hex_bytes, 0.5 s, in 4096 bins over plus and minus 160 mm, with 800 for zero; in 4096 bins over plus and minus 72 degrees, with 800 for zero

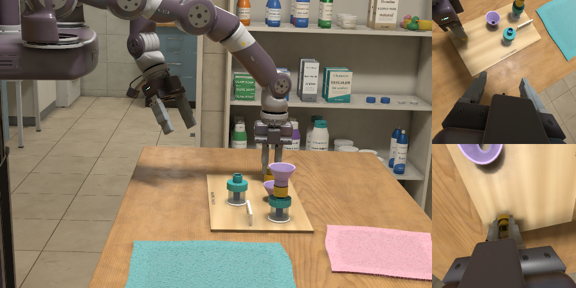R 158 495 1518, 0 100 0, -100 0 4, 21. L -79 375 1473, 43 83 -34, -61 -1 -79, 73. Base. Camera 538, 1 27 96, 100 -3 0

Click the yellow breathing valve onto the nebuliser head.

8408256137FB831801E27800800800800800800385800800800
